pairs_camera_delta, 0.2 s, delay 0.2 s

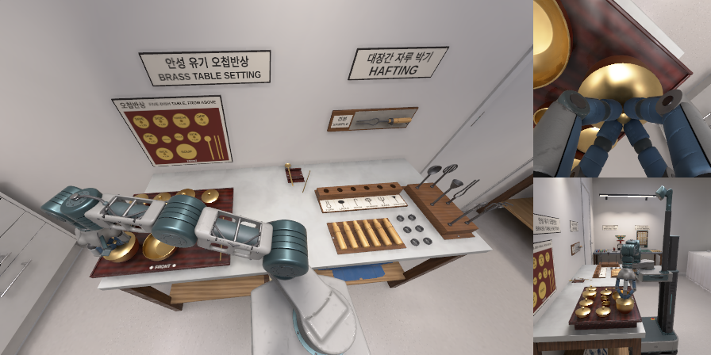R -541 228 634, -22 62 75, -97 -18 -14, 10, tips 0 -14 156, 16 0 156, 0 16 156, -13 0 156. Base. Camera 778, 0 -69 -72

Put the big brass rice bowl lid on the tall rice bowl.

position x=+0 y=+1 z=+1 rotation rx=+0.0 ry=+0.0 rz=-0.1 grip=+13 thumb thumb_x=+0 thumb_y=-8 thumb_z=+1 index index_x=+7 index_y=+0 index_z=+0 middle middle_x=+0 middle_y=+8 middle_z=+1 ring ring_x=-9 ring_y=+0 ring_z=+1 | base forward=+0 left=+0 turn_left=+0.0
